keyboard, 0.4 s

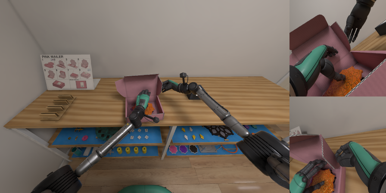R 101 409 532, -85 53 3, 2 -2 100, 0, tips 16 56 118, 21 64 125, 4 46 122, -13 55 122, -28 57 110. L 19 467 484, 17 68 72, -17 74 -65, 87, tips 13 3 123, 21 -99 126, 4 -98 126, -13 -99 122, -28 -99 105. Base. Head 0 37. Camera 547, 0 67 74, 100 0 0

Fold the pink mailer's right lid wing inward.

R> d8 s7 z89 thumb -1 -63 2 index 1 34 1 middle 1 36 0 ring 1 29 -1 little 2 31 -5 L> z9 thumb 3 0 1
